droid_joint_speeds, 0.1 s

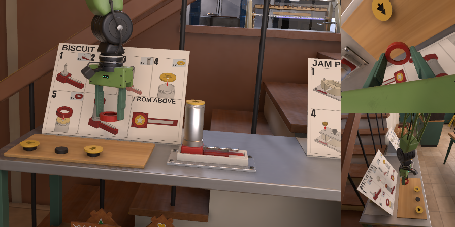R joints -8 51 111 0 18 -35, 809 101 91, 0 0 -100, -67 75 0, 57. Torso joints 812. Base. Camera 501 -1031 373, 39 90 -22, 92 -38 5

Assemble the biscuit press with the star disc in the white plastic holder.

[0.19, -0.04, -0.36, -0.04, 0.38, -0.97, 0.56, 0.000, 0.000, 0.000, 0.00]
